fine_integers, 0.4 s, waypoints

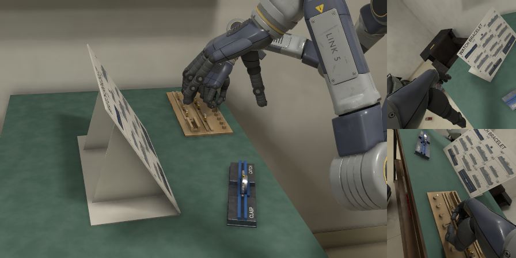R 522 -329 36, 3 -2 -100, 47 88 0, 3, tips 17 34 106, 18 60 108, 6 43 74, -10 40 66, -22 39 60. L 437 321 342, 0 0 -100, -100 0 0, 96, tips 15 12 123, 21 -106 124, 4 -106 125, -13 -107 122, -28 -104 102. Base. Camera 370 1132 676, 13 -89 -44, -99 -16 3
52167,-32930,3609,7539,30149,-175,279,1728,3382,10648,1833,6002,10817,618,4320,7418,-968,4013,6603,-2152,3911,5974,43728,32059,34157,-22205,22218,-35,9600,1504,1201,12308,2110,-10567,12423,401,-10621,12530,-1254,-10690,12154,-2815,-10437,10222,0,0,0

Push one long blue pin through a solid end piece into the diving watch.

52115,-32895,3308,7537,30144,-178,0,1728,3782,10648,1833,5502,10817,617,4378,7414,-975,4004,6535,-2101,3897,5906,43719,32052,34164,-22204,22217,-37,9600,1501,1197,12309,2112,-10565,12424,401,-10619,12530,-1257,-10691,12154,-2817,-10436,10223,13,2,-2
